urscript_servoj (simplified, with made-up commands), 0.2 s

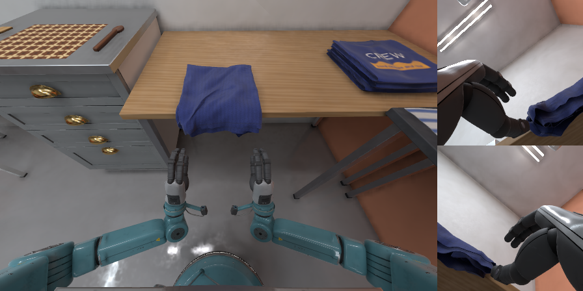R joints 34 32 -76 99 -124 -89 120, 475 -108 746, 97 9 23, -23 -2 97, 44, tips 15 17 124, 21 76 125, 4 76 126. L joints 32 31 -74 99 -125 -88 121, 474 105 745, 97 -9 22, 22 -2 -97, 44, tips 16 -18 125, 21 -76 126, 4 -76 125. Torso joints 82. Base. Head 0 55. Camera 254 0 1117, 57 0 -82, 0 -100 0
right: servoj([0.5893, 0.5546, -1.3191, 1.7285, -2.1629, -1.5551, 2.0969])
right: rq_move(138)
right: set_thumb([0.015, 0.017, 0.124])
right: set_index([0.021, 0.076, 0.125])
right: set_middle([0.004, 0.076, 0.126])
left: servoj([0.5662, 0.5414, -1.2909, 1.7247, -2.1801, -1.5346, 2.1052])
left: rq_move(139)
left: set_thumb([0.016, -0.018, 0.125])
left: set_index([0.021, -0.076, 0.126])
left: set_middle([0.004, -0.076, 0.125])
set_torso([0.082])
set_base([0.000, 0.000, 0.0000])
set_head([0.0014, 0.9589])

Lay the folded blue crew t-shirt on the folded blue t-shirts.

right: servoj([0.5884, 0.5505, -1.3199, 1.7167, -2.1632, -1.5598, 2.1044])
left: servoj([0.5662, 0.5378, -1.2925, 1.7135, -2.1799, -1.5388, 2.1113])
set_torso([0.083])
set_base([0.000, 0.000, 0.0002])
